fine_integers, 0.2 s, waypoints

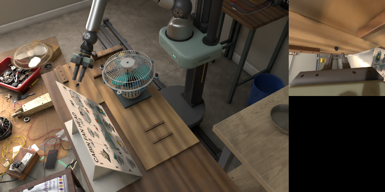R 669 15 872, 61 46 -64, -60 80 0, 25. Base. Camera 744 1024 1797, -27 -60 -76, -89 45 -4
66892,1526,87191,-7261,21758,3418,2526,0,0,0

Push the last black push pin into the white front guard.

66890,1582,86885,-7372,21726,3460,2526,2,0,-3
